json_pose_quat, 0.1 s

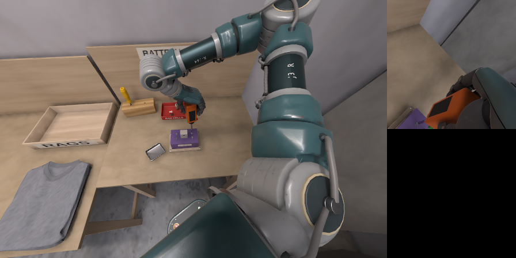R 420 -241 251, 0 0 -100, -27 -96 0, 36, tips 15 21 124, 20 72 125, 4 72 125, -13 71 122, -28 68 109. Base. Head -35 56. Camera 112 -45 651, 46 -31 -83, -57 -82 0
{"arm": {"position": [0.420, -0.241, 0.251], "rotation": [0.001, 0.990, -0.139, 0.000], "gripper": 0.036, "thumb": [0.015, 0.021, 0.124], "index": [0.020, 0.072, 0.125], "middle": [0.004, 0.072, 0.125], "ring": [-0.013, 0.071, 0.122], "little": [-0.028, 0.068, 0.109]}, "base": [0.000, 0.000, 0.000], "head": [-0.604, 0.979]}

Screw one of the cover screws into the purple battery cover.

{"arm": {"position": [0.421, -0.241, 0.246], "rotation": [0.001, 0.990, -0.138, -0.001], "gripper": 0.021, "thumb": [0.016, 0.063, 0.107], "index": [0.020, 0.047, 0.117], "middle": [0.004, 0.058, 0.121], "ring": [-0.012, 0.064, 0.120]}, "head": [-0.601, 0.978]}
